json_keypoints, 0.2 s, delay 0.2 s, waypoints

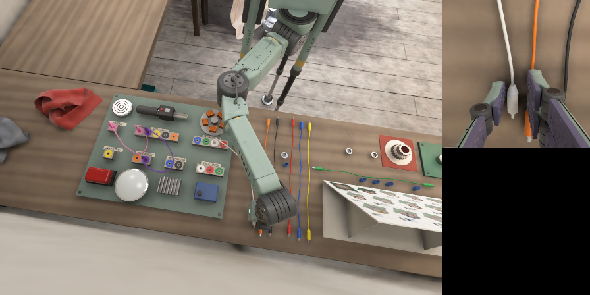R 874 -53 21, 3 1 -100, -2 100 0, 23. Base. Camera 932 -192 772, -35 -1 -94, -12 99 4
{"arm": {"points": [870.6, -53.3, 140.9, 874.8, -74.4, 20.8, 873.8, -31.0, 21.0]}, "base": [0.0, 0.0, 0.000]}

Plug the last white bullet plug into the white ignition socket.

{"arm": {"points": [870.0, -53.4, 138.6, 875.2, -68.2, 18.7, 874.6, -38.6, 18.7]}, "base": [0.1, -0.1, 0.000]}
